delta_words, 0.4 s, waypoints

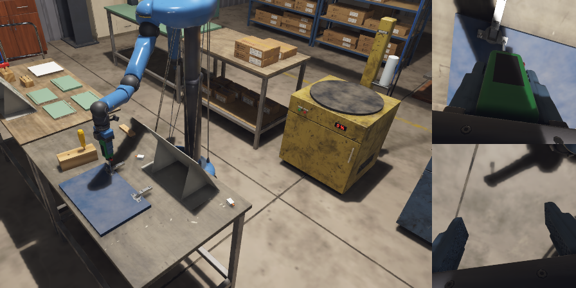R -292 1127 2693, 0 100 0, -21 0 -98, 94. L -493 978 1280, 0 100 0, 76 0 -65, 46. Base. Camera 1166, 3 59 81, 100 -4 0

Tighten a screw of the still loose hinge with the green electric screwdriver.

R down 1 away 1 tipaway 0 L down 10 tipaway 0 close 10 B500500500
